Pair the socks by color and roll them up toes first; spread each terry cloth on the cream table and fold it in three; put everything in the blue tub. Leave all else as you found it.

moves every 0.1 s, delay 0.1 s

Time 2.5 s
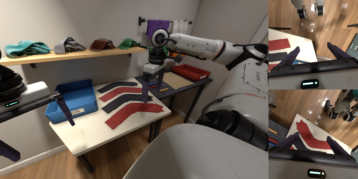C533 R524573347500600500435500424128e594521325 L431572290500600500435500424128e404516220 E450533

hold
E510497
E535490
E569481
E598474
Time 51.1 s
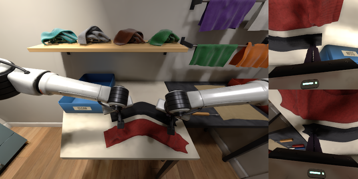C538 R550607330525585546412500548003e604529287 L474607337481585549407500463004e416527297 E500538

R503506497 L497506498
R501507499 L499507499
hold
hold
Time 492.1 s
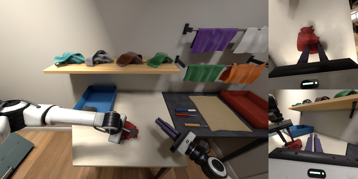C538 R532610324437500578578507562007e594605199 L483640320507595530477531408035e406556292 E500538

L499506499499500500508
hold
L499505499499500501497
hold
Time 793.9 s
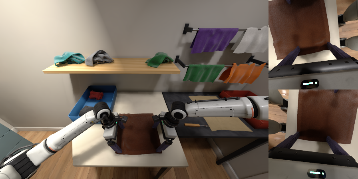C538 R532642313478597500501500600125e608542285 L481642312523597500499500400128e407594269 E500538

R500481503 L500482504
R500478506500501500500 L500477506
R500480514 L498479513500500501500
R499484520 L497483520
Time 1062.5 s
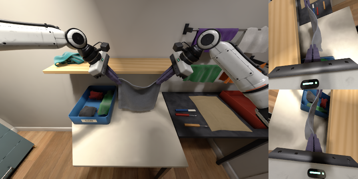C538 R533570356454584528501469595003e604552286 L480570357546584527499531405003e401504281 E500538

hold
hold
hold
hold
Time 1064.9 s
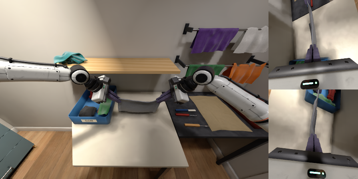C538 R536598346456584533502464593003e615565272 L478598347545584532499536407003e393515281 E500538

R500521479501500500500 L500521479501500500500e489519497
R500521480501500500500 L500521480501500500500e487524496
R500521480502500499500 L500521480502500500500e488527496
R500521479 L499521480e487529494
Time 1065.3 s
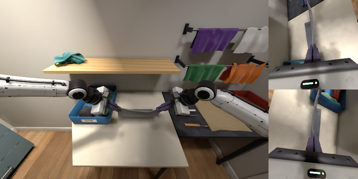C538 R535608337456583535502462592003e619568264 L478608338545583533499538407003e388523280 E500538

R500521479501500500500 L500520480501500500500e488532493
R500521480501499500500 L500521479501500500500e489532492
R499520480501499500500e504501490 L500521479501500500500e490531491
R500520479501500500500e507502483 L499520479501500500500e491531489
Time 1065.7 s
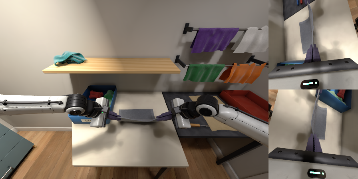C538 R535617328457582536501460592003e623570257 L478617329545582535499539408003e383536277 E500538

R500521478501500500500 L499520479501500500500e491531487
R500519479502500500500 L500519479502500500500e493531486
R500519478 L500520478e495530486
R500519477 L500519477e495528484
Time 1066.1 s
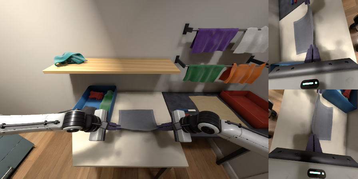C538 R535626319457582538501458591003e626571250 L478626319545582537499541409003e379550271 E500538

R500518476 L500518477e495528482
R500517476 L500517476e496526481
R500515475 L499515475e496523480
R500512475 L499512474e496519480
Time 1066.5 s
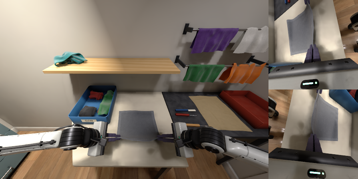C538 R535634308457581538501458591003e628571243 L478634309544582537499542409003e377562264 E500538

R500508478499500500500 L500508478499500500500e497516483
R500505484498500500500 L500505485e499512487
R500503492 L500503492499500500500e499506493
hold
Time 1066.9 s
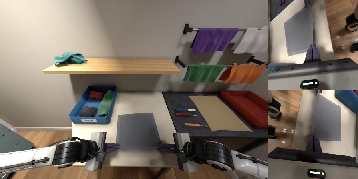C538 R535638299456582537501459591003e630570238 L477638300544582536499541409003e376569256 E500538

R500500500
hold
R500500500500500500528 L500500500500500500528
hold
hold
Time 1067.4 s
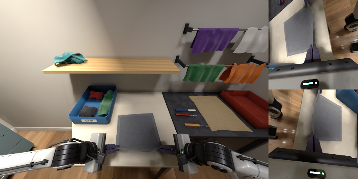C538 R535638298456582537501460592003e630570238 L477638299545582536499540409003e376570256 E500538

hold
hold
hold
hold
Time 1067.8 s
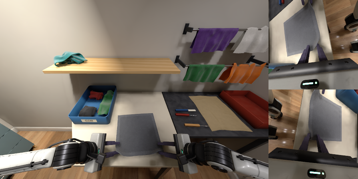C538 R535638298456582537501460592031e630570238 L477638299545582536499541409031e376570256 E500538

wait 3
R509496499 L492496498e494497490
R518491498 L484491497e488491483
R518485499498500499500 L481486499498499501500e489485488
R514481505496499497500 L482483505495498503500
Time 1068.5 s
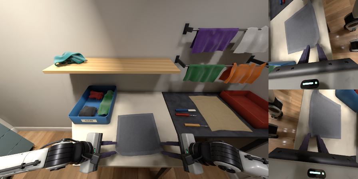C538 R540636298457582536501460592031e632565236 L473636298544582535499540408031e373568252 E500538

R509480518492499495500 L487480517492497504500
R505482530490499494500 L492481526489497505500
R501487534490499494500 L496487530489497506500
R499494534490499494500 L498495530490497505500
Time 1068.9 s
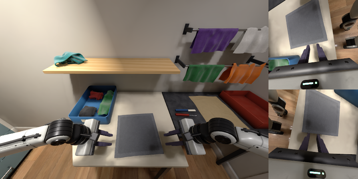C538 R543627307463589526497471596031e631564243 L468627307537589526501528404031e373562257 E500538

R496499533491499495500 L500499529491497504500
R493501534492500495500 L502500529492497504500
R490501535493500495500 L504501530492498504500
R488501536494499495500 L504501531492498504500e525498529
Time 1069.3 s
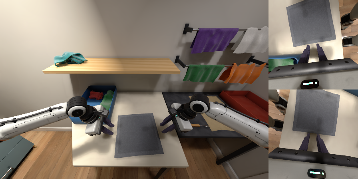C538 R541627322469594512495486599031e619572262 L468627319530594514503514401031e382563270 E500538

R488501535493499495500 L504501530493497504500e526496528
R489501534493500496500 L505501530493497504500
R490501533495500496500 L505502530494498503500
R491504531497500497500 L506504530496498503500
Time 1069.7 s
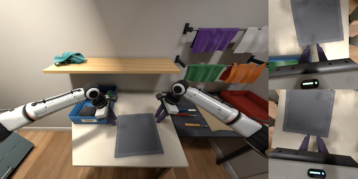C538 R536627337475597501493497600031e603572279 L470627333524597504506502400031e394562282 E500538

R492512530e473494519 L507512530
R493520529 L507520528
R495520524 L506521523
R497516516 L505516517
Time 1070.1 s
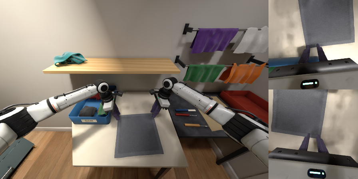C538 R532633350477597498492500600031e590570288 L473633345522597501507499400031e406563289 E500538

R499509508 L502508509
R500503503
L500500500
hold
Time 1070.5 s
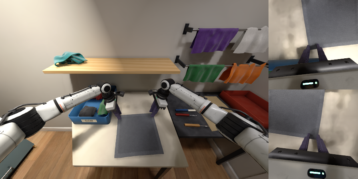C538 R532636353477597499492499600031e586571289 L474637349522597501508500400031e410565291 E500538

R500501500 L500501500
R500505500 L500504501
R500509501499500499500 L500508502
R500511501 L501510501
